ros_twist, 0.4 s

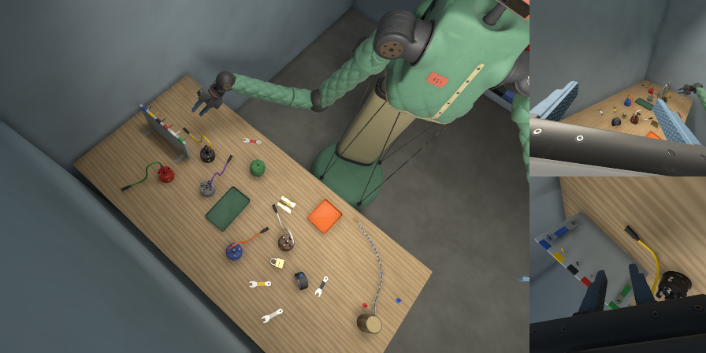R 334 -941 949, 51 -51 -69, -20 72 -67, 33. L 842 263 1396, 28 -96 -7, -96 -27 -6, 110. Camera 1075 -486 2239, -38 -4 -93, -30 95 8

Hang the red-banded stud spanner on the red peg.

right_twist: {linear: {x: -0.012, y: 0.233, z: -0.001}, angular: {x: -0.68, y: 0.79, z: 0.54}}
right_gripper: {position: 0.033}
left_twist: {linear: {x: 0.000, y: 0.003, z: -0.001}, angular: {x: 0.00, y: 0.00, z: 0.00}}
left_gripper: {position: 0.110}
